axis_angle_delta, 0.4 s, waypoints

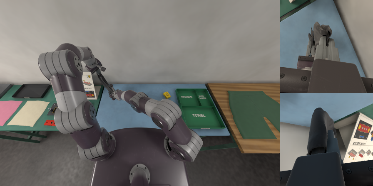R 513 265 110, 50 50 -71, -75 66 -6, 7. L 561 326 350, 33 8 -94, 75 -62 21, 4. Base. Head 0 56. Camera 14 2 867, 56 0 -83, 0 -100 0

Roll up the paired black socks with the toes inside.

right position: 0.1 0.1 0.0; rotation: 0.50 0.50 -0.71 49.1; gripper: 0.0
left position: -1.6 3.0 -2.8; rotation: 0.23 0.39 -0.89 8.3; gripper: 0.0
base: 0.0 0.0 0.0
head: 0.1 0.1
